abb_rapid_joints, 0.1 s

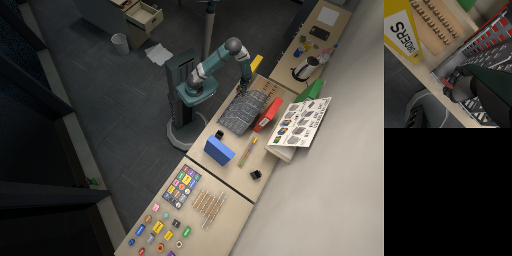R joints -68 33 121 26 43, 178 378 981, -54 -24 -80, 73 34 -60, 3, tips 19 53 119, 23 71 99, 5 73 105. Torso joints 768. Base. Camera 655 -474 2286, -28 23 -93, 57 82 3
MoveAbsJ [-67.6,32.6,120.9,25.8,42.9], vmax, fine, tool0;
g_MoveTo 3.3;
Set_thumb [18.7,53.5,118.5];
Set_index [23.1,70.6,99.2];
Set_middle [4.5,72.9,104.9];
Set_torso [767.6];
Set_base [0.0,0.0,0.0];

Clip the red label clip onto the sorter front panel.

MoveAbsJ [-68.2,38.6,119.4,21.4,43.9], vmax, fine, tool0;
g_MoveTo 0.0;
Set_thumb [19.6,61.1,113.7];
Set_index [23.0,69.3,99.3];
Set_middle [4.5,72.0,104.9];
Set_base [0.1,0.0,0.0];
